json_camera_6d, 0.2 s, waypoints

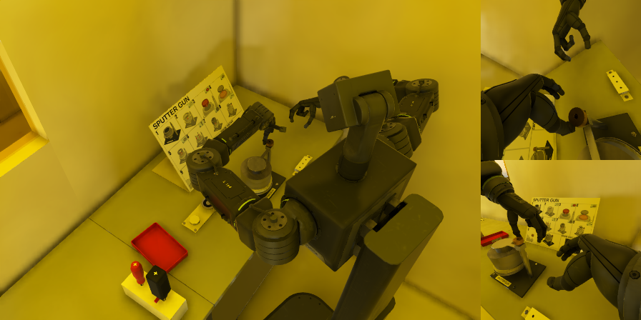R 218 -139 1554, -39 91 16, -88 -42 23, 42, tips 13 12 104, 20 67 105, 5 67 105, -8 34 56, -18 33 50. L 99 -88 1504, 0 67 74, -28 71 -64, 54, tips 9 -4 104, 20 -71 105, 6 -71 105, -9 -34 55, -18 -33 50. Base. Camera 1249, 0 -66 -75
{"right": {"position": [0.218, -0.139, 1.554], "rotation": [-0.274, 0.048, -0.961, -0.880, -0.417, 0.230], "gripper": 0.042, "thumb": [0.013, 0.012, 0.104], "index": [0.020, 0.067, 0.105], "middle": [0.005, 0.067, 0.105], "ring": [-0.008, 0.034, 0.056], "little": [-0.018, 0.033, 0.050]}, "left": {"position": [0.099, -0.088, 1.504], "rotation": [0.960, 0.209, -0.186, -0.280, 0.713, -0.643], "gripper": 0.054, "thumb": [0.009, -0.004, 0.104], "index": [0.020, -0.071, 0.105], "middle": [0.006, -0.071, 0.105], "ring": [-0.009, -0.034, 0.055], "little": [-0.018, -0.033, 0.050]}, "base": [0.000, 0.000, 0.000]}

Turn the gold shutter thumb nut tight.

{"right": {"position": [0.219, -0.140, 1.554], "rotation": [-0.274, 0.048, -0.961, -0.880, -0.417, 0.230], "gripper": 0.042, "thumb": [0.013, 0.012, 0.104], "index": [0.020, 0.067, 0.105], "middle": [0.005, 0.066, 0.106], "ring": [-0.008, 0.034, 0.056], "little": [-0.018, 0.033, 0.051]}, "left": {"position": [0.111, -0.094, 1.511], "rotation": [0.960, 0.211, -0.184, -0.280, 0.714, -0.642], "gripper": 0.047, "thumb": [0.010, -0.011, 0.104], "index": [0.020, -0.071, 0.105], "middle": [0.006, -0.071, 0.105], "ring": [-0.009, -0.034, 0.056], "little": [-0.018, -0.033, 0.049]}, "base": [0.000, 0.000, -0.001]}
